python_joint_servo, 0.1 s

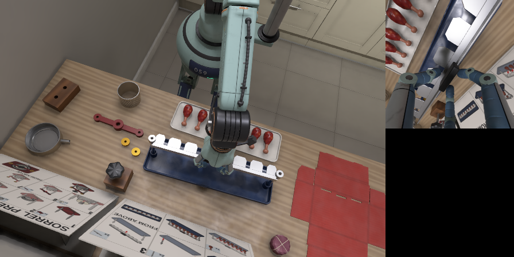R joints -12 30 85 -1 59 12, 523 119 148, -3 0 -100, 100 1 -3, 37, tips 0 -28 146, 21 13 146, -22 13 146. Torso joints 280. Base. Camera 826 71 910, -46 -5 -89, -27 96 9
arm.servo_j([-0.217, 0.516, 1.491, -0.021, 1.035, 0.214])
arm.gripper.move(0.037)
arm.move_thumb(0.000, -0.028, 0.146)
arm.move_index(0.021, 0.013, 0.146)
arm.move_middle(-0.022, 0.013, 0.146)
torso.move(0.280)
base.move(0.000, 0.000, 0.000)

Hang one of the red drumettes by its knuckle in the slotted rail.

arm.servo_j([-0.218, 0.491, 1.469, -0.021, 1.080, 0.214])
arm.gripper.move(0.046)
arm.move_thumb(0.000, -0.031, 0.147)
arm.move_index(0.027, 0.015, 0.146)
arm.move_middle(-0.026, 0.015, 0.147)
